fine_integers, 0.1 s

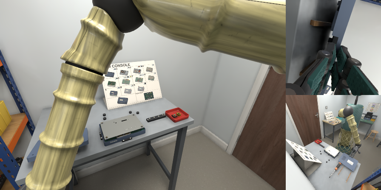R 800 42 56, 88 -41 -25, 23 -11 97, 6. Base. Camera 329 110 472, 57 -70 -44, -77 -63 1
80020,4246,5623,16023,10221,7893,567,0,0,0

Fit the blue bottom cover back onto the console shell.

80039,4237,5797,16026,10268,7833,0,0,0,-4
